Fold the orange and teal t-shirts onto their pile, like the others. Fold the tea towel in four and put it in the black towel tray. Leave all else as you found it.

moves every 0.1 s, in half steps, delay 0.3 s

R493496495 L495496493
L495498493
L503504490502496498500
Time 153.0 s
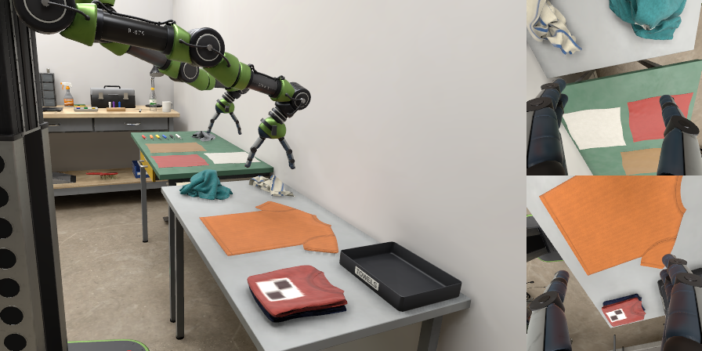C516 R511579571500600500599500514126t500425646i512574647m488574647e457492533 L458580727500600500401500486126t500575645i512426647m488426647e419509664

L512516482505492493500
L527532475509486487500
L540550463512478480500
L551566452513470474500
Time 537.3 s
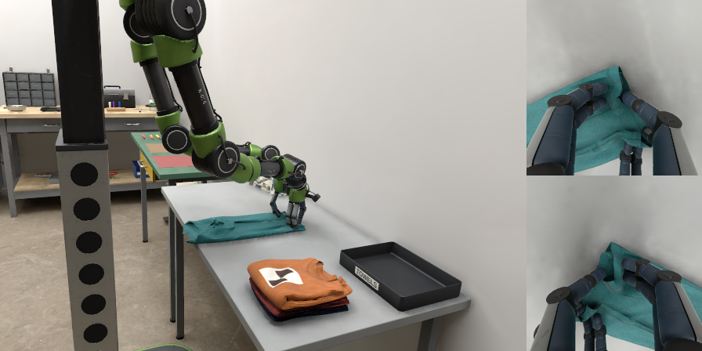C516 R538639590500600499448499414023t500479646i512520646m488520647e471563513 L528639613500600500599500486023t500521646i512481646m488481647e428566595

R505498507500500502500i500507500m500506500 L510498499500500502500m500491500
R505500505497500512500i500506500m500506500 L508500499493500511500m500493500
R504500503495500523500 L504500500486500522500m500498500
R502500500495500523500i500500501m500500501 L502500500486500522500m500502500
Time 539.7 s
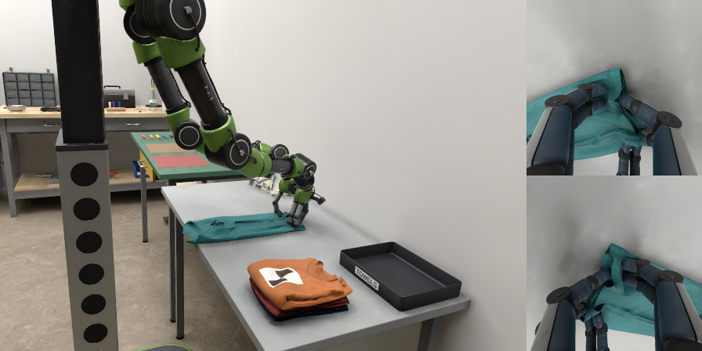C516 R539640591485599496449489415013t500487641i512517644m488517644e479558519 L529640613488599492598511485014t500514642i512483644m488483644e437563598

R495502493500498504500t500504499m500496499 L492500501496500502500i500504500m500503500
R495502493501500506500t500504499i500495499m500496499 L490500501496500502500t500496500i500504500m500503500
R495502493t500504498m500496499 L490500501496500502500t500496499i500504500m500504499
R495502493499500506500t500505499 L490502501497500504500t500495498i500504499m500504499
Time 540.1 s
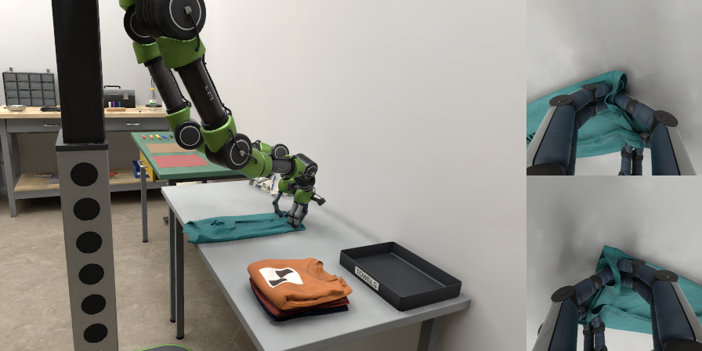C516 R538640590483598496450488415003t500491642i512511644m488512644e479558519 L528640613486598490598513485004t500509641i512488643m488488644e437562598

R495502493i500497500m500496499 Lt500495498i500504499m500504499
R495502493498500504500i500497500 L494502501497502504500m500504499
R495502493500500504500t500506498i500496500m500495499
R497502494501500506500 L496502500496500502500t500494498
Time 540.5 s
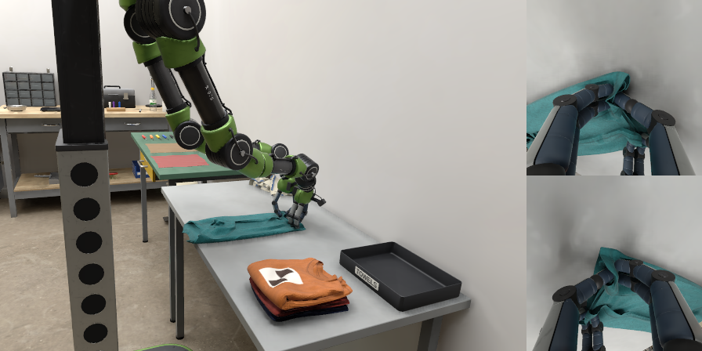C516 R538640589481598496450487414001t500491642i512509643m488510644e480558518 L527640614485598488598514485001t500508642i512491644m488490644e437562599

Rm500494498 L496502498i500503500m500504499
R498504496t500507497i500496499 L496502498498500502500
hold
Li500504500
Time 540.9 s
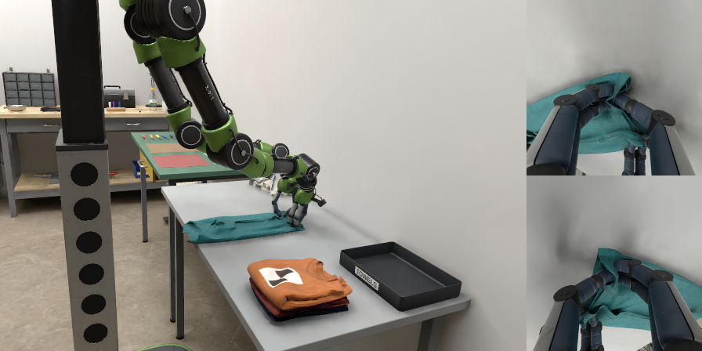C516 R538640588478598496450486414000t500491643i512507644m488510645e480558518 L526640614483598487598515484000t500508642i512492643m488491644e438562599

Li500504499m500505498
hold
L498502498t500493497
hold
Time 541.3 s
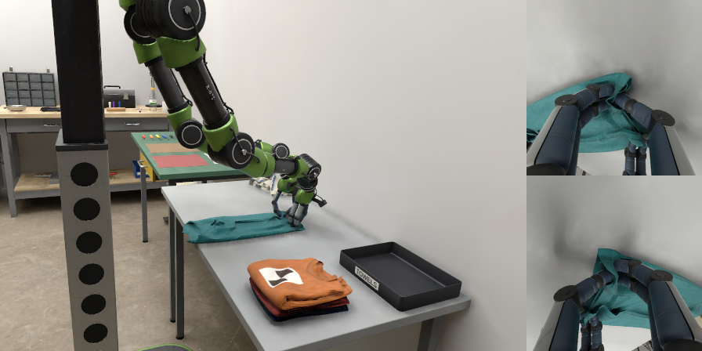C516 R538640588477597496451485414000t500492643i512507644m488510645e481557519 L526640614482597486597516484000t500508643i512492644m488491645e439562599

hold
R495488495503500490500 L496486498505500491500
R493472495506500481500 L494470497510502481500
R489456493509500473500 L492454497513502474500
R489446493510498469500 L489444495517504470500
R489442493510498467500 L489442495517504470500
R491446493508498469500 L489446495517502472500
R494460497507500477500 L494460497512502480500t500494498
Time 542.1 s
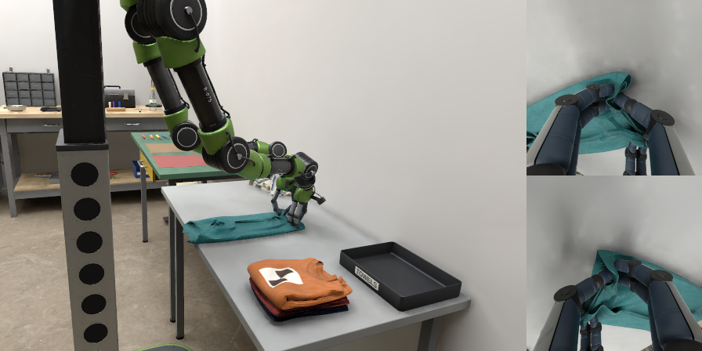C516 R537637588484599498450490414000t500492643i512508644m488509645e476561515 L526637614489599489598510484000t500508642i512492644m488491645e433564597

hold
hold
Lt500493497i500505498m500505498
hold
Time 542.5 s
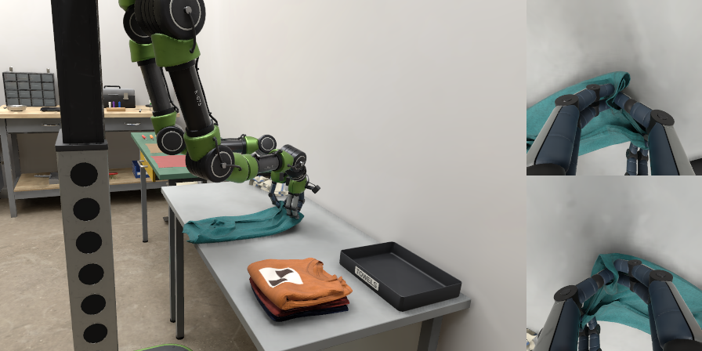C516 R536629587501600503450503413000t500492643i512508644m488509645e468565508 L525629613503600498598496483000t500507642i512492644m488491645e422567594

hold
hold
hold
R487472493502498500500 L487472495500502496500
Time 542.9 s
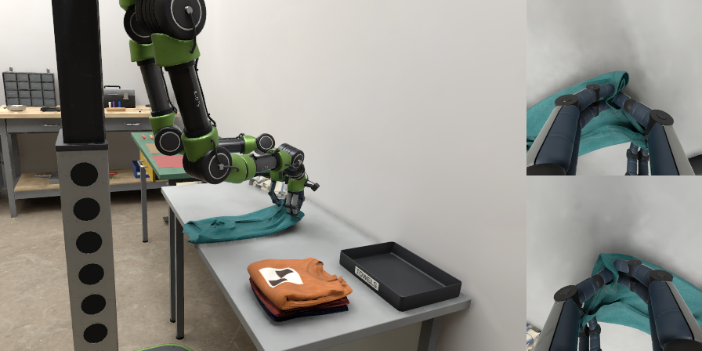C516 R537628587503600504450505414000t500492643i512508644m488509645e466565507 L525628613505600499598495482000t500507643i512492644m488491645e421567594

R477444491504498498500 L477444491499506494500
R466420486507498495500 L466420488499508490500
R460410485507498495500 L462410484499510490500
R453416479509496495500 L453416481497508490500
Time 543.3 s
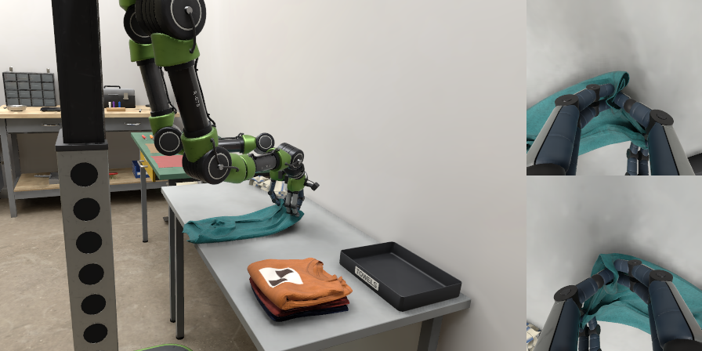C516 R536626587503600505450505413000t500492643i512508644m488509645e466565507 L524626613506600499598494482000t500507643i512492644m488491645e421568593

R449424478510494497500 L447426478497508490500
R445434474508494497500 L443434477497506492500
R440438473508494497500 L438440473497506492500
R436450469507496495500 L436450471497504492500
